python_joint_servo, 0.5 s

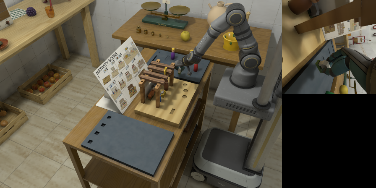R joints -16 20 -2 134 -105 33 102, 446 -11 89, 1 -50 -87, 100 1 1, 13, tips 12 26 105, 18 51 106, 3 52 105. Torso joints 525. Base. Camera 38 1237 1052, 37 -65 -67, -89 -46 -5
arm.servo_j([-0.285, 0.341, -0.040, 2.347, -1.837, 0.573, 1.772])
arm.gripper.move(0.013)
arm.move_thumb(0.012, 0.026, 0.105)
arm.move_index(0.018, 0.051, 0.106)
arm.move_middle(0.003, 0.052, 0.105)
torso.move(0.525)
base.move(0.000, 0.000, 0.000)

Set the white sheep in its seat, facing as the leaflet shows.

arm.servo_j([-0.546, 0.287, 0.199, 2.413, -1.415, 0.846, 1.765])
arm.gripper.move(0.000)
arm.move_thumb(0.013, 0.031, 0.103)
arm.move_index(0.018, 0.047, 0.105)
arm.move_middle(0.004, 0.051, 0.105)
